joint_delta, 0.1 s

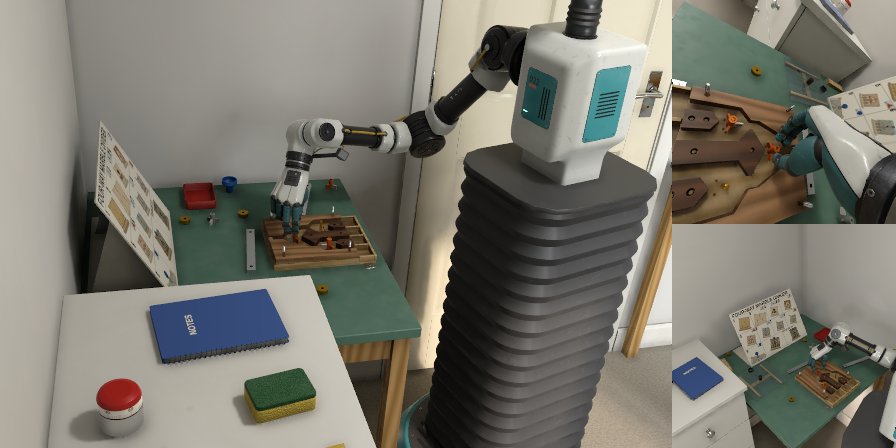R joints 9 34 96 59 -77 -43, 455 -336 58, 0 0 -100, 68 73 0, 18, tips 15 30 125, 24 63 126, 7 63 125, -10 40 65, -21 39 59. Torso joints 389. Base. Camera 1178 1113 978, -44 -76 -49, -88 47 6

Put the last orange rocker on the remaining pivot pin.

R500512518508491517499t500500500i500500500m500501500r500500500l500500500 B500500500
